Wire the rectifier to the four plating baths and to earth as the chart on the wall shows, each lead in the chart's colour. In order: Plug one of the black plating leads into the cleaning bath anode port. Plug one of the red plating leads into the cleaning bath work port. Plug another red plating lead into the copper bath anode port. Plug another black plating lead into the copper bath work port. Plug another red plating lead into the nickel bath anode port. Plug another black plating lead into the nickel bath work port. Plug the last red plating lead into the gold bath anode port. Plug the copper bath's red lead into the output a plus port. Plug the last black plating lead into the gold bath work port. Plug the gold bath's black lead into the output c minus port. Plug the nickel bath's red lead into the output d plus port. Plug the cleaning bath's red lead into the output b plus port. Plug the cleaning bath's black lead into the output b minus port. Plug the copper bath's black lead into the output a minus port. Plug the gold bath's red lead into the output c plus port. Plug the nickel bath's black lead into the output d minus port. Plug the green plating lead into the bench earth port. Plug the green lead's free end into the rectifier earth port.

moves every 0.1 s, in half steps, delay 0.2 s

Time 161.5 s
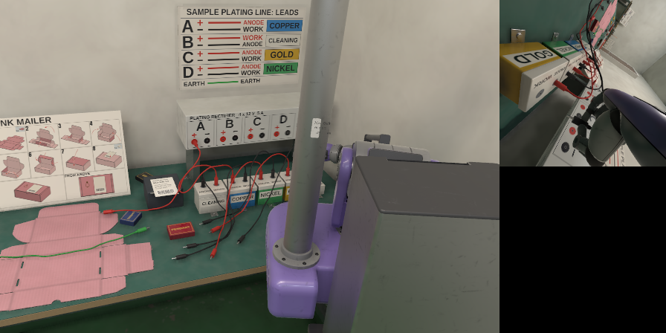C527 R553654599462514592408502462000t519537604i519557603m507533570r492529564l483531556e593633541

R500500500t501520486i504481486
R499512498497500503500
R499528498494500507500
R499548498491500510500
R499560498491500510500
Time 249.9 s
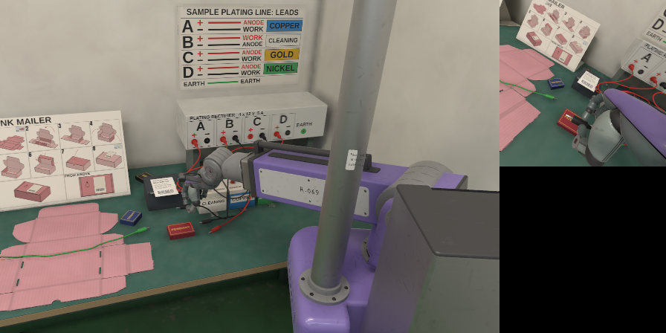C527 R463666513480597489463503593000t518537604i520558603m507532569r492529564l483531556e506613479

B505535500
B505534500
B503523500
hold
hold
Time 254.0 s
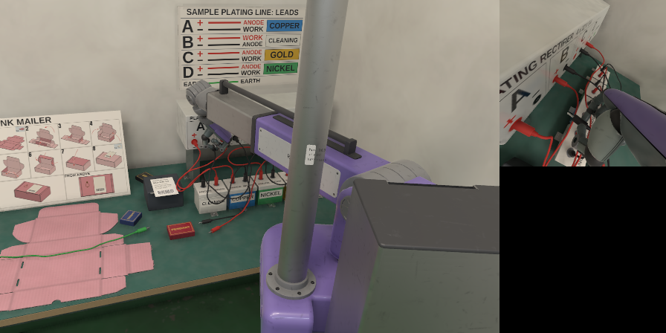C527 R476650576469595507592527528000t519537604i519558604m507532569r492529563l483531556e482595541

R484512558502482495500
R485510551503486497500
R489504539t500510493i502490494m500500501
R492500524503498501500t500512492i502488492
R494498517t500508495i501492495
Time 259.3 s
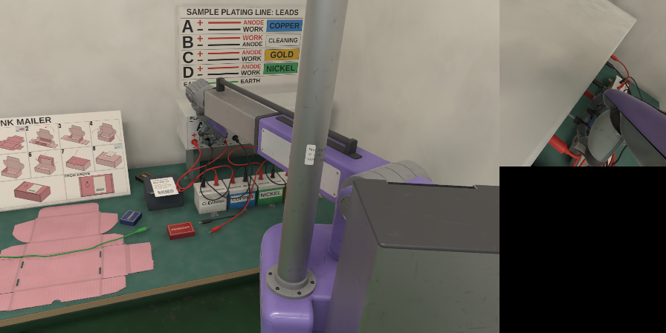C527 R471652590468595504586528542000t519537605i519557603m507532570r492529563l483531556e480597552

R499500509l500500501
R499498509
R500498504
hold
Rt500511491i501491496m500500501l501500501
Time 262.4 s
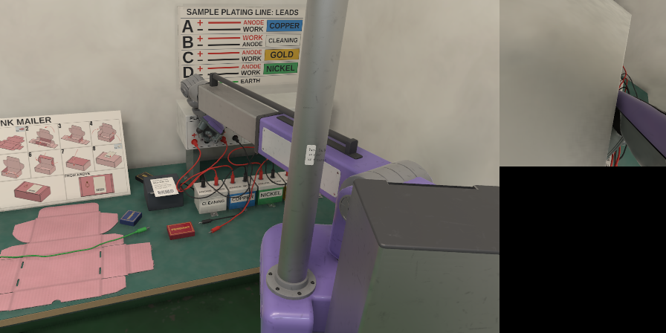C527 R469652596471596502592528529000t516544601i520552602m507532570r492529563l483531556e474596562

Rt504515488i504485485
hold
Rt504514488i505486485
R503496497t503512490i504488487r499500500
R503494492t502502498i502498494m500500503r500500503l501500505
R505490485t500487503i500514502m500502511r500500505l501499508
R510482475t499479505i498523505m500502509r499502511l500501510
R510472464t499478505i495522506m500502511
R509456456i497511503m499503508r499502506
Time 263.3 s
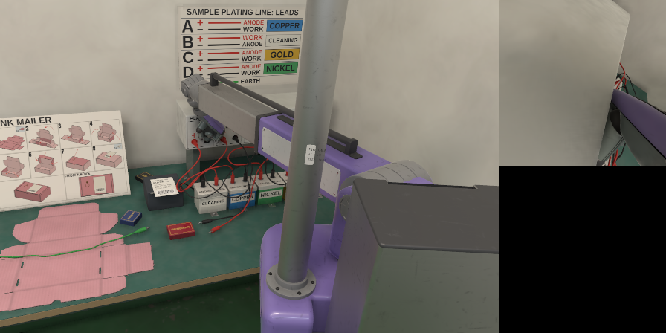C527 R470651593471596501592528529000t517534602i522563602m507533578r492529570l483530563e475595560

R503444452t500496501i498502501m499503507r500501503l500501502
R498432451i499498500r500501502l500501502
R495434455t500501500i499498500l500501502
R497446465i500498500l500500504
R498464479t501502500l500500502
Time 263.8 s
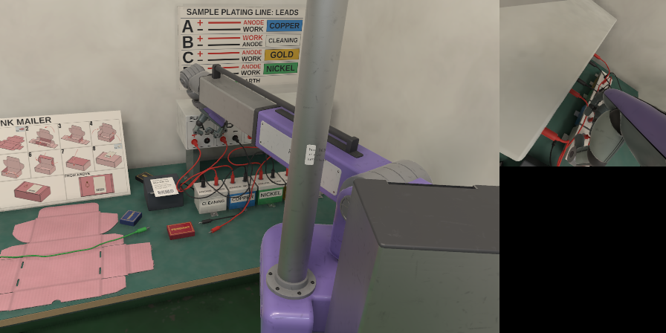C527 R470638583471596502592528529018t516522605i518573605m506537587r491531577l482532568e475584550

R500482489i500499500l500500502
hold
hold
hold
B498499500
B489496500
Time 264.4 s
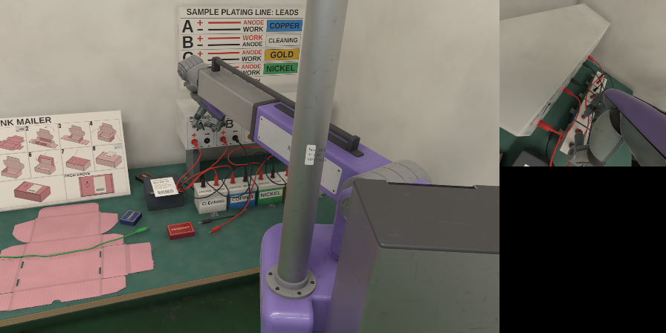C527 R470633580471596501592528529016t517524605i518572605m506537587r491532578l482532570e475580547

B474491500
B461486500
B454482500
Rt500501500 B455483500
B462486500
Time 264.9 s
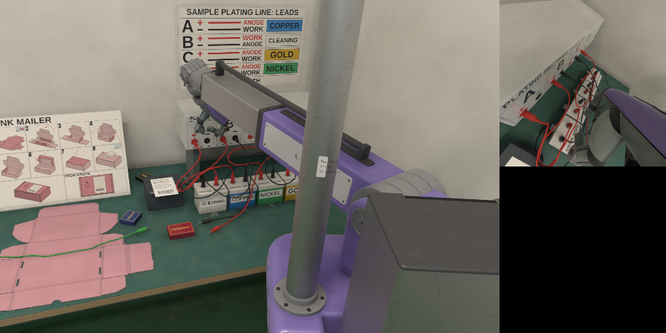C527 R475633565471596501592528529016t517524605i518572605m506537587r491532578l482532570e480580532

Rt500501499 B475491500
hold
hold
hold
hold
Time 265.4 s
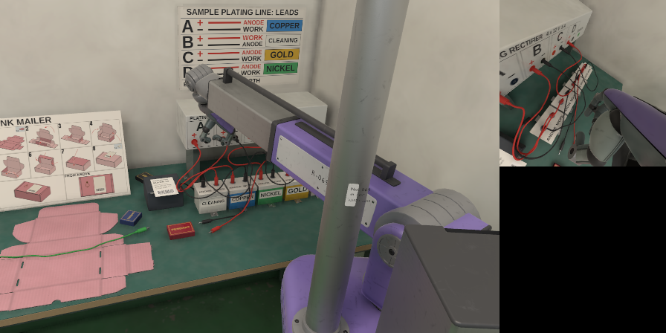C527 R479634554471596501592528529014t517525604i518572605m506537587r491532578l482532570e484580522

hold
hold
hold
R498498494507500495500t500499500i499501500
R491498488513498490500
R482498477525494482500
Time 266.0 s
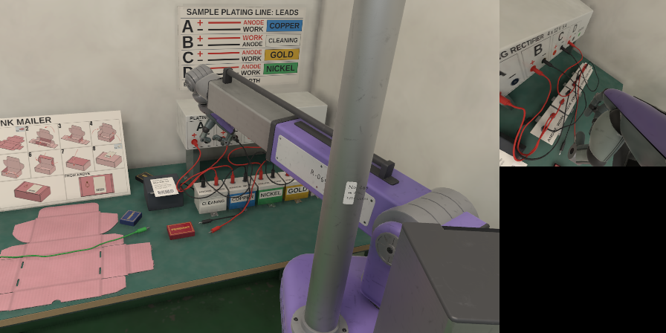C527 R479634554471596501592527529014t517525604i518572605m506537587r491532578l482532570e484580521

R476502471536492475500
R468510461548488468500
R464520456556484463500
R460530451559480460500
R460542451559476460500
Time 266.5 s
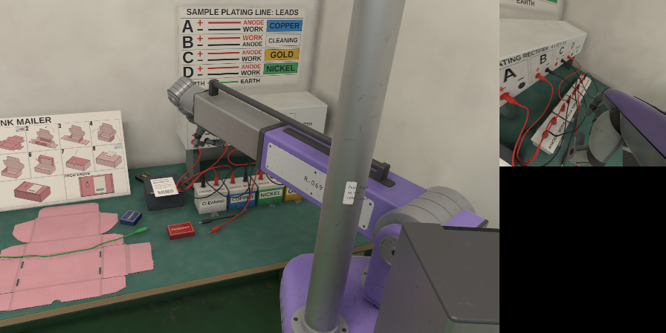C527 R474635549489596527592500539016t517524604i517573605m506537587r491532578l482532570e471591500

R460556453556472461500
R461566455553468460500
R465574460548466462500
R470580467545466465500
R477582479535470474500
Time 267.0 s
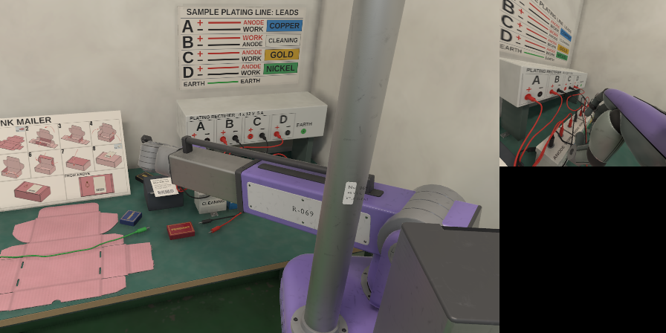C527 R464646540507574567574451546016t517524604i517573605m506537587r491532578l482532570e464624475

R483578496524476480500
R492570512513486489500
R499564524507492495500
R503552529
R504542526
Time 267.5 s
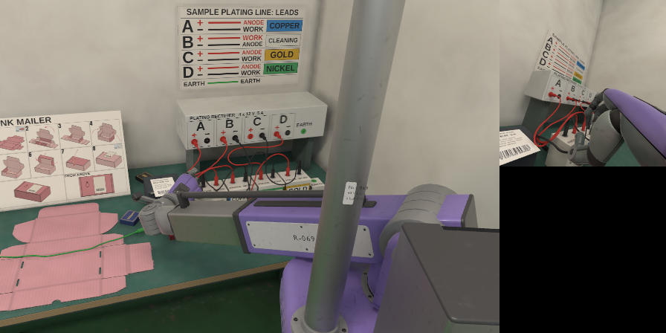C527 R459665538504555583553428545016t517524604i517573605m506537587r491532578l482532570e466650471

R504530520
R502518512
R502508506
R503502501
hold
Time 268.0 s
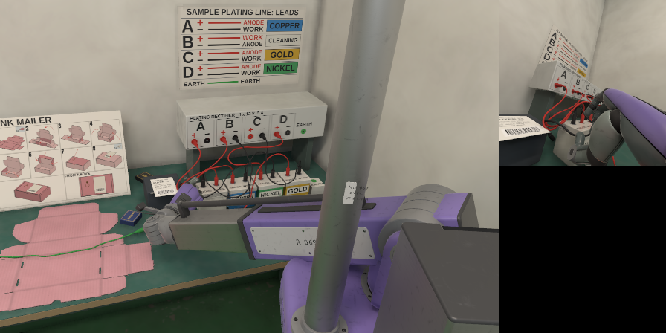C527 R459673543503555584553428545016t517524604i517573605m506537587r491532578l482532570e465657475

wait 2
R501500504
R502504510
R502512521
R502516527
R501518530
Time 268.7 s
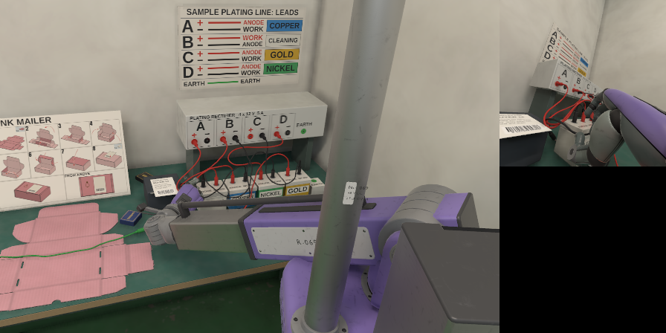C527 R460675546503555584553428545016t517524604i517573605m506537587r491532578l482532570e465658477

R503516529
R503516529
R503516529
R502514523
R502508516
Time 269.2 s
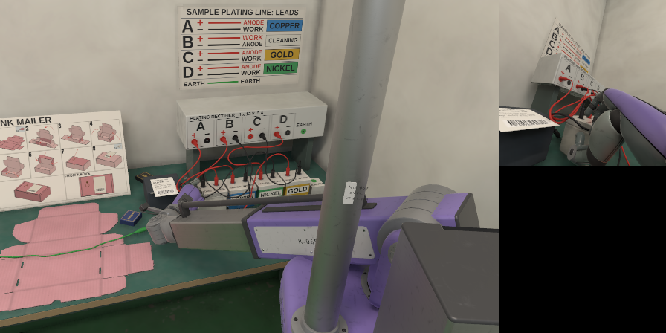C527 R460680553503555584553428545016t517524604i517573605m506537587r491532578l482532570e465662483

R501502508
hold
Ri500499500
hold
R502498499
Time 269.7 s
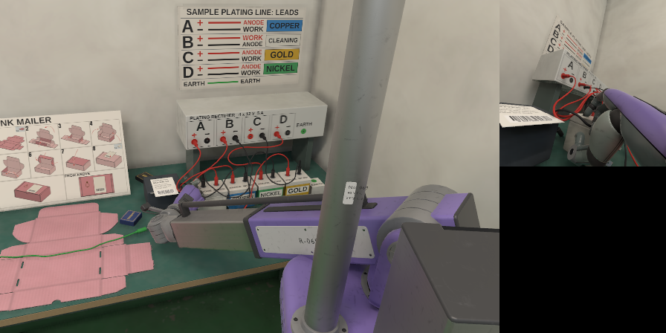C527 R460681555503555584553428545016t517524604i517573605m506537587r491532578l482532570e465664486

Rt500503500i500497500
Rt501505500i501495500
hold
Rt500503500i501495499
Ri501495499
Ri500495499
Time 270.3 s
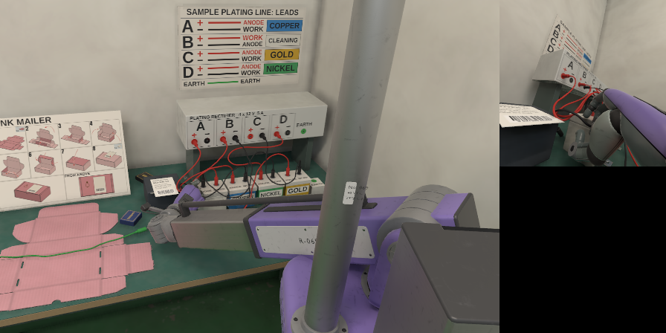C527 R460681555503555584553428545009t518529604i518568605m506537587r491532578l482532570e465664486

Rt500502500i500495499
Rt500503500i500495499
Rt500503500i501496499
Rt500503500i501496499
Rt500503500i500496499
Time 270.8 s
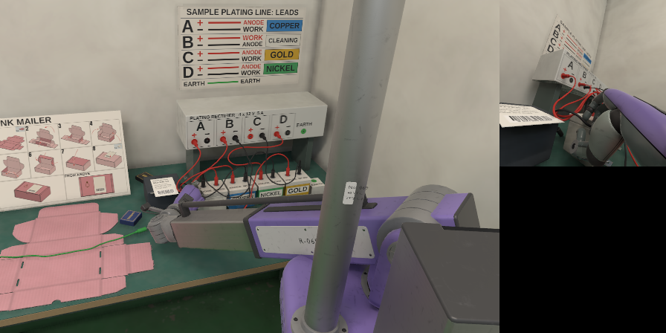C527 R460681555503555584553428545002t517532604i519560604m506537587r491532578l482532570e465664486

Rt500503500i500496499
Rt500504500i500496500
Rt500504500i500496500
Rt500504500i500496499
Rt500504500i501495499
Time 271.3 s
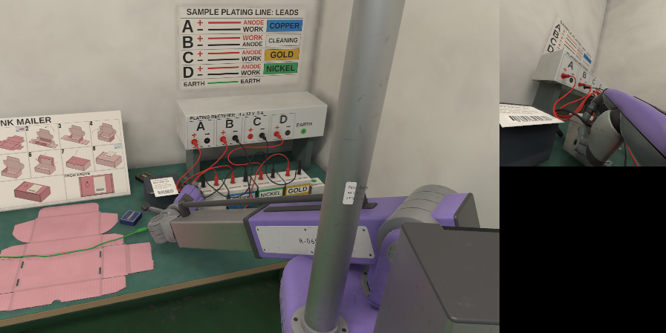C527 R460681555503555584553428545000t517537604i519555603m506537587r491532578l482532570e465664486

Ri501496498
Rt500503500
Rt500503499
Rt500504499
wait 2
R502496499495502498500
R503494497489502498500t501503499
R503490492480502497500i500499499
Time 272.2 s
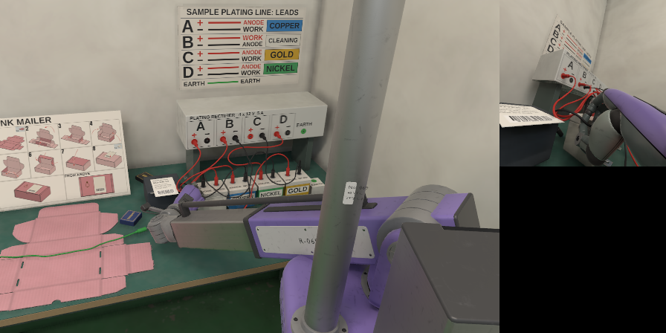C527 R460681555503555583553428546000t517541605i520552603m506537587r491532578l482532570e465663486

R505486490473502498500
R505484490464502497500t501501498i500497498m500499499
R506480489458502497500t501504495i501494495m501498496r500499496l501500498
R506480489455500496500t502508493i502491493l501499496
R506480487454496498500i502491494m500498496r500499496l502499496
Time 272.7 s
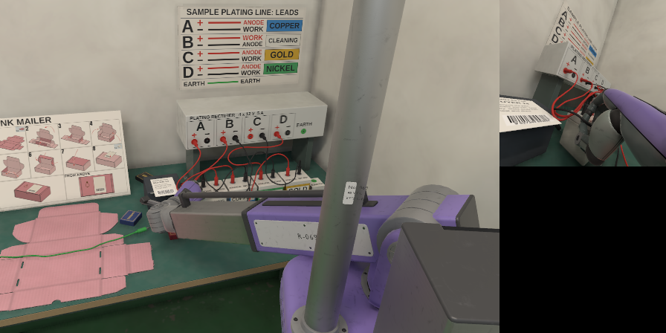C527 R460679553506571570552438559000t517541605i520552603m506536586r491532578l482532570e465650486

R506480487455492500500m500498496r500499496l502499496
R508480486454488503500m500498496r500499496l501500496
R510480487457486504500m500499496r500499496l501499496
R508482488457484506500t502509495m500499496r500499496l501499496
R508482488460480507500m500499496r500499496l501500496
